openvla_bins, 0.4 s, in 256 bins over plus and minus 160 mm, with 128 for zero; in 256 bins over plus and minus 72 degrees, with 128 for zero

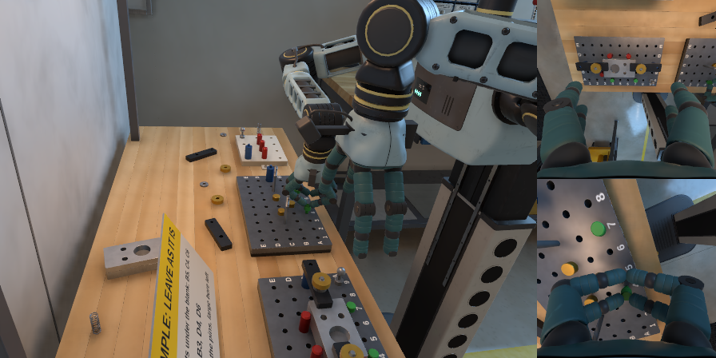R 93 57 883, -6 79 61, 98 17 -12, 0, tips 19 -7 108, 19 7 108, -19 11 109, -19 -11 109. L 110 42 481, -8 86 50, -18 -51 84, 112, tips 19 66 131, 19 -66 131, -19 -66 131, -19 66 131. Base. Camera 516, 9 -86 -50

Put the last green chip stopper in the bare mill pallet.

128 129 129 128 128 128 0 128 128 127 128 128 128 128 128 128 128 128 128 128 128 128 128 128 128 255 128 128 128 128 128 128 128 128 128 128 128 128 128 128 128
